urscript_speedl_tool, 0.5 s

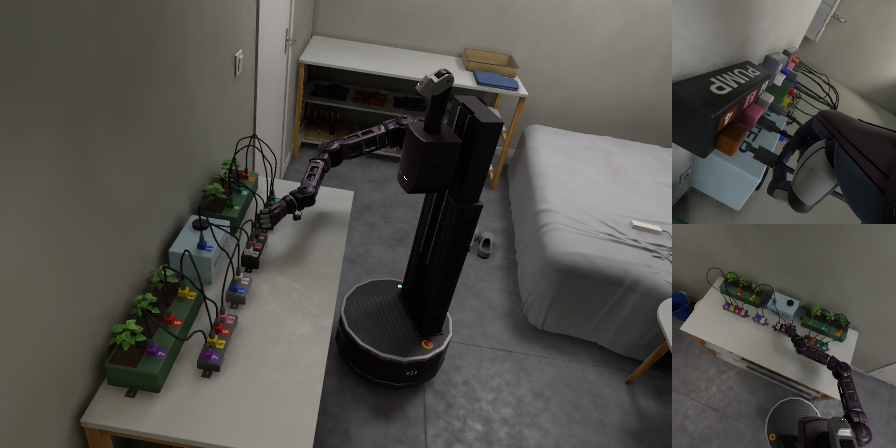R -160 963 1366, -97 26 -3, 2 -4 -100, 0, tips 15 28 91, 16 42 92, 6 38 52, -8 37 47, -18 35 42. Base. Camera 1075, 7 57 82, 99 -12 0

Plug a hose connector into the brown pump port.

speedl(in_tool([0.017, 0.000, 0.004, -0.02, 0.00, 0.00]), a=5)
rq_move(255)
set_thumb([0.000, 0.000, 0.000])
set_index([0.000, 0.000, 0.000])
set_middle([0.000, 0.000, 0.000])
set_ring([0.000, 0.000, 0.000])
set_little([0.000, 0.000, 0.000])
set_base([0.000, 0.000, 0.000])
